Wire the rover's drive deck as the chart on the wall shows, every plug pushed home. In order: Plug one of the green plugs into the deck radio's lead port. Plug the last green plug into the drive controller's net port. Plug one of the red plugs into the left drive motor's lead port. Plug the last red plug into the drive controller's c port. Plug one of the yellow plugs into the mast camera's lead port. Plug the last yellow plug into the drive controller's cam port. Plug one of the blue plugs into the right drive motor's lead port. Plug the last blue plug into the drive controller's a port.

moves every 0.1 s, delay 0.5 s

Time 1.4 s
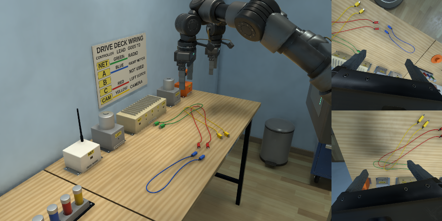C525 R564612602500600500469500405110e624538611 L521594500500600500469500405110e568529458

hold
R500498500 L500498500
R500495500e500495500 L500495500e500495500
R500490500e500489500 L500489500e500489499
R501484500e500484501 L501484499e499483499
R501479499e500480500 L501480499e500480500
R500475499e500477499 L500475500e502478502
R500472500e500475498 L500472500e503476504
R500473500e500476499 L500473500e503476503
R500476500e500477500 L500476500e501478501
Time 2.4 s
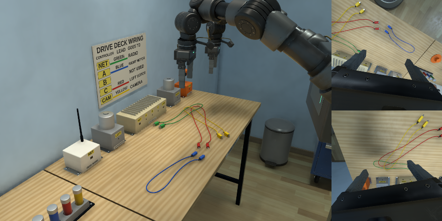C525 R564610602500600500469500405110e624536611 L521591501500600500469500405110e568527458

R500478500e500478500 L500478500e500478500
R500479500e500478500 L500479500e499478499
R500479499e500478500 L500479500e499478499
R500477499e500477500 L500477500e500478500
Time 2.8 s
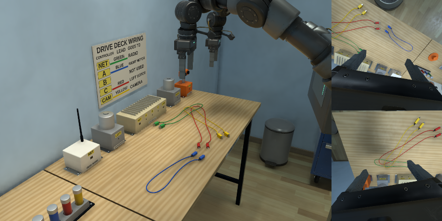C525 R564599602500600500469500405110e624525611 L521580500500600500469500405110e569515459

R501476500e500477500 L500476500e500477501
R501476500e500477500 L501476500e500477500
R500478500e500478500 L501478500e499477499
R500478500e500478500 L500478499e500478499
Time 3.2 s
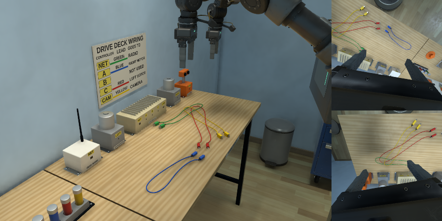C525 R564591602500600500469500405110e624518611 L521572500500600500469500405110e569509459

R500478500e500478500 L499478499e500478500
R500477500e500477500 L500477500e500478501
R500478500e500477500 L501478500e500477500
R500479500e500478500 L501479500e500478499
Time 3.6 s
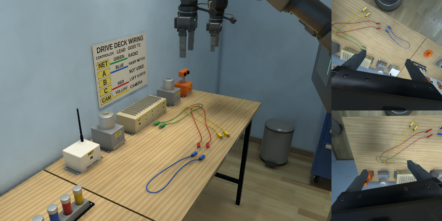C525 R564580602500600500469500405110e624506611 L522562501500600500469500405110e569497459

R501479499e500479500 L500479500e500479500
R500478499e500479500 L500478500e500479500
R500478500e500479500 L500479500e499479500
R500479500e500479500 L500479500e499478499
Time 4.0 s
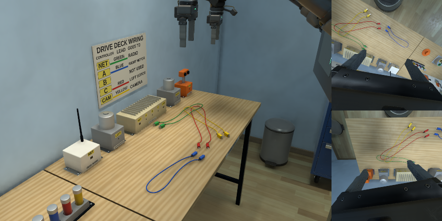C525 R564571602500600500469500405110e624497611 L521553500500600500469500405110e569488459

R500480500e500479501 L500480500e498478498
R500484500e500482502 L500484499e496480496
R500489500e500487502 L500490499e497487497
L500495500
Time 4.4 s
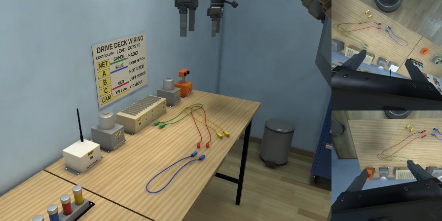C525 R564562602500600500469500405110e624488611 L522544500500600500469500405110e569480459

L500498500
hold
hold
hold
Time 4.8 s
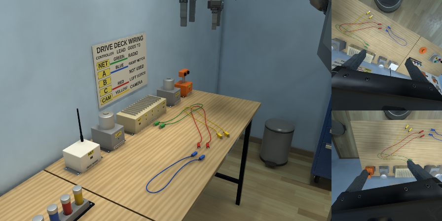C525 R564556602500600500469500405110e624482611 L521537501500600500469500405110e568473458

R501499499
B505500499
B513500499
B524500497
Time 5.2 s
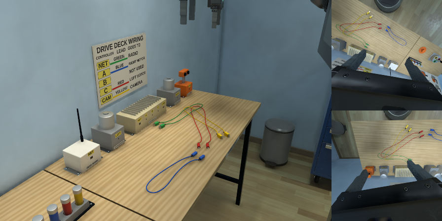C525 R564555602500600500469500405110e624481611 L521537500500600500469500405110e568472458

B534500496
B543500495
B550500495
B556500493
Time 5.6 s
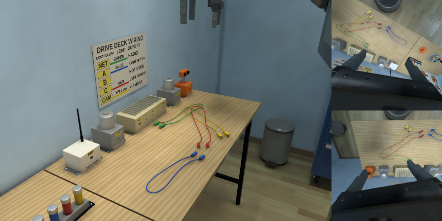C525 R563554602500600500469500405110e622481612 L521536501499600500469500405110e566472459

L500500500 B561500493
B562499492
B562499492
B561500494
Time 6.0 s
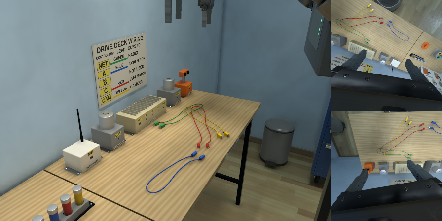C525 R550554608500600500468500405110e612481616 L506536507500600500468500405110e555472463

B557500496
B551500494
B545500494
B536500496
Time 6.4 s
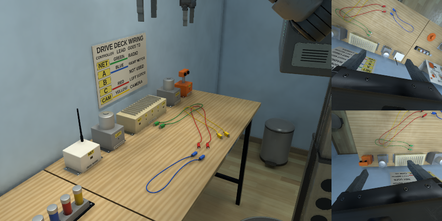C525 R526555620500600500465500406110e586481628 L479536521500600500466500406110e524472477

B526500496
B515500498
hold
hold
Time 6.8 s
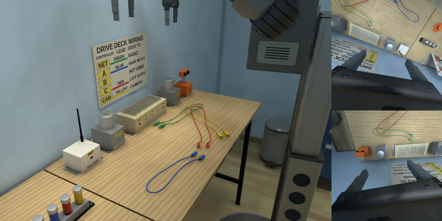C525 R507555629500600500465500406110e571481634 L460537530500600500465500406110e508472484

hold
hold
hold
hold
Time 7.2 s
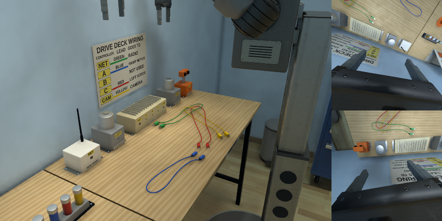C525 R500555633500600500464500407110e561481639 L451537535500600500464500407110e496472490

hold
hold
hold
hold
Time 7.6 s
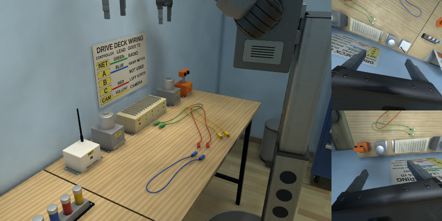C525 R501554632500600500464500407110e561481639 L453536534500600500464500407110e496472489

R500511491500496500460e498499498 L499510500500503499460
R498524483500492499460e496498495 L496523501500506499460e492507495
R497538473500487499460e490503494 L494539502500509498460e485516493
R496545467500484499460e484512495 L494549502501511497460
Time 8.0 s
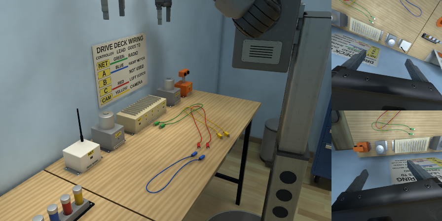C525 R500555633500600500464500407110e561481639 L452536534500600500464500407110e496472489

R496551461500481498460e478524497 L497559504502513496460
R496552460499481498460 L500564506504515496468
R497554460499480499468 L505567508505515496500
R497553462499481499500 L509566509507514497500
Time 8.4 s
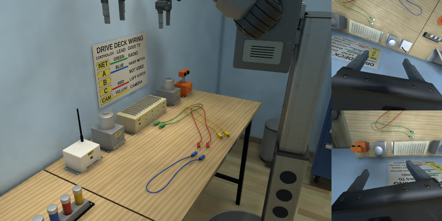C525 R500561628501600500471500404098e560481638 L452542535501600500459500409089e495473489

R498554461500481499500 L515565510509514497500
R498553460500481499500e469531477 L520564511510513496500e481540483
R498553460500481499500e470531474 L525562512512511496500e484541484
R497553460500480499500 L530560514513511496500
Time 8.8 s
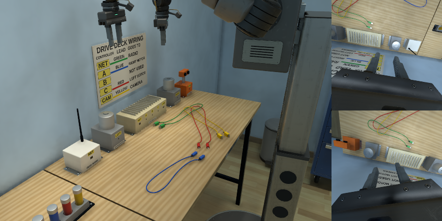C525 R499584611503600500500500400033e549492635 L451570537507600503441507420036e484489485

R497554461501481499500 L535557515515509496500
R497552462501481499500 L538553515517507495500
R497554461501481499500e476539462 L544550516519505495500
R497553460500481499500 L548545516520503495500e496552472
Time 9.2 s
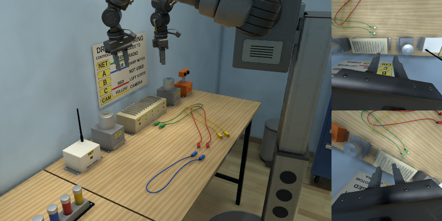C525 R498606595505600502526500403030e536504626 L459596542514598514428520434036e476506479

R497553461501481499500e485546459 L554538516522500495500e499554470
R497552462501481499500e489550460 L558532515525496495500e504560464
R498552467501484500500e495551464 L562524512528488494500e511570452
R498549474500487500500e501549470 L561514504529480493500e520576443
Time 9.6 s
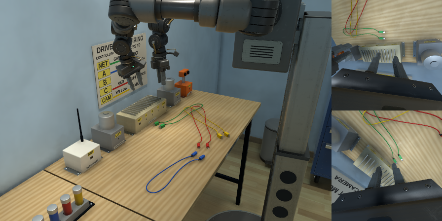C525 R497625582507600504548500412030e528516616 L472616547521593530423535446036e473520473

R495540482500493501500e503541476 L560495492529470491500e532576433
R492533491e503536475 L558480477526463489500
R499499503501501500500 L497499503497505501508
hold
